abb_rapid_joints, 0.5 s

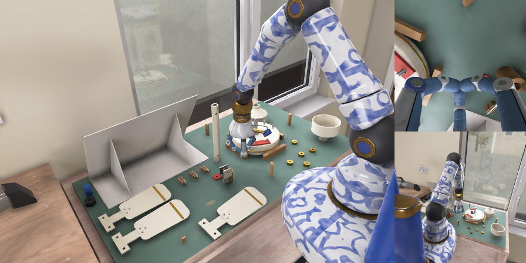R joints 2 35 6 116 -13 27 -71, 482 12 88, 5 -4 -100, 8 100 -4, 0, tips 0 -8 133, 7 4 133, -7 3 133. Torso joints 567. Base. Camera -172 625 733, 72 -47 -52, -58 -81 -8
MoveAbsJ [1.5,34.6,5.6,116.4,-12.7,26.9,-71.0], vmax, fine, tool0;
g_MoveTo 0.0;
Set_thumb [0.0,-8.0,132.9];
Set_index [6.7,3.8,133.2];
Set_middle [-6.6,3.3,133.5];
Set_torso [567.0];
Set_base [0.0,0.0,0.0];

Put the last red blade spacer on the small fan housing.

MoveAbsJ [1.2,36.0,10.0,116.0,-19.7,26.5,-82.2], vmax, fine, tool0;
Set_thumb [0.0,-5.2,131.1];
Set_index [2.7,1.2,130.4];
Set_middle [-2.6,1.6,130.6];
Set_base [0.1,0.0,0.0];
